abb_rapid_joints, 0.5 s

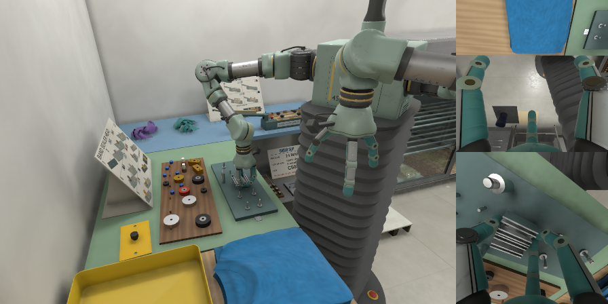R joints 86 61 -143 130 -148 59 -171, 261 -315 42, -4 3 -100, 51 86 1, 38, tips 0 -60 146, 7 8 149, -8 8 147. L joints 100 33 -84 113 -119 120 -50, 436 122 360, 0 0 -100, 0 -100 0, 142, tips 0 82 147, 71 -41 147, -71 -41 147. Torso joints 497. Base. Camera 971 299 674, -63 -63 -46, -69 72 -4
T_ROB_R: MoveAbsJ [86.5,60.9,-143.0,130.4,-148.4,59.1,-170.5], vmax, fine, tool0;
T_ROB_R: g_MoveTo 38.4;
T_ROB_R: Set_thumb [0.0,-59.9,146.5];
T_ROB_R: Set_index [7.0,8.2,148.5];
T_ROB_R: Set_middle [-7.6,8.0,147.2];
T_ROB_L: MoveAbsJ [99.6,32.9,-84.3,112.7,-119.1,119.6,-49.8], vmax, fine, tool0;
T_ROB_L: g_MoveTo 142.1;
T_ROB_L: Set_thumb [0.0,82.0,146.6];
T_ROB_L: Set_index [71.1,-41.1,146.5];
T_ROB_L: Set_middle [-71.1,-41.0,146.5];
Set_torso [497.3];
Set_base [0.0,0.0,0.0];

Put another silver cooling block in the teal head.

T_ROB_R: MoveAbsJ [86.2,60.9,-143.0,130.2,-148.6,59.0,-170.4], vmax, fine, tool0;
T_ROB_R: g_MoveTo 52.8;
T_ROB_R: Set_thumb [0.0,-70.2,146.0];
T_ROB_R: Set_index [12.8,12.1,148.4];
T_ROB_R: Set_middle [-13.0,10.9,147.0];
